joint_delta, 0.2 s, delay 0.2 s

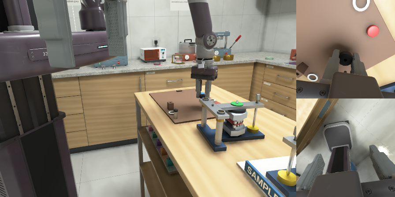R joints -8 8 4 137 0 31 8, 315 -151 1165, 0 0 -100, 0 -100 0, 94. L joints 42 42 42 78 -1 17 41, 348 447 925, 0 1 -100, 99 -14 0, 26. Torso joints 874. Base. Camera 489 -351 1187, -42 85 -33, 90 44 -3

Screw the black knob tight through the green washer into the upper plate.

R500499500501501500499500 L437463499528508510726490 B500500500
